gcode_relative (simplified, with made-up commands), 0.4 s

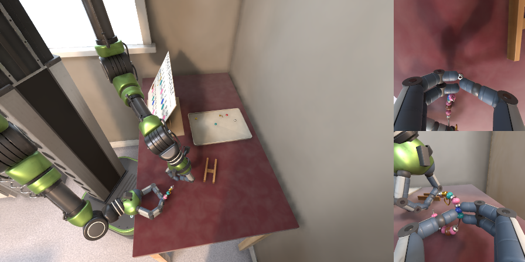R 448 -122 51, 91 41 -2, 41 -91 4, 5, tips 0 -12 128, 12 10 131, -12 11 130. L 462 -12 27, -3 1 -100, 99 -10 -3, 0, tips 0 9 128, 12 -10 131, -12 -6 130. Base. Camera 625 -303 732, -20 61 -77, 94 35 2

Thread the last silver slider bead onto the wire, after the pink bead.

T1 G91 G1 X0.0 Y0.0 Z0.0 A0.0 B0.0 C0.0 S0.0
T2 G91 G1 X0.5 Y-10.2 Z26.4 A-3.8 B6.5 C0.8 S0.0
T2 M100 (middle) 0.0 1.0 0.1
